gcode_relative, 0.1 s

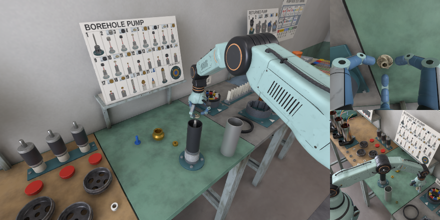R 599 -248 814, 0 -1 -100, 63 78 -1, 48, tips 0 -32 133, 28 16 133, -28 16 133. Base. Camera 75 308 1336, 70 -46 -55, -57 -82 -3

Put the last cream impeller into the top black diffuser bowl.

G91 G1 X0.3 Y-0.1 Z-3.7
